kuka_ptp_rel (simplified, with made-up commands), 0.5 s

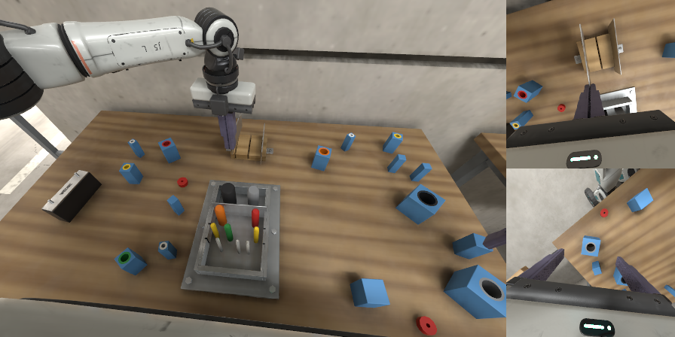R joints 55 113 -47 135 -74 88 -108, 247 -416 156, 0 0 -100, 71 70 0, 128. L joints 95 22 -96 77 -84 87 49, 532 106 98, 0 -1 -100, -9 -100 1, 2. Torso joints 373. Base. Head 5 52. Camera 145 7 485, 62 6 -78, 10 -100 0

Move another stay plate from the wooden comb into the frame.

R: PTP_REL {A1 -0.04, A2 0.10, A3 -0.33, A4 0.08, A5 -0.19, A6 -0.33, A7 -0.07}
L: PTP_REL {A1 3.46, A2 5.58, A3 0.76, A4 13.41, A5 1.87, A6 1.52, A7 -12.98}
L: GRIP(0.0)
SET_torso({t1 1.4})
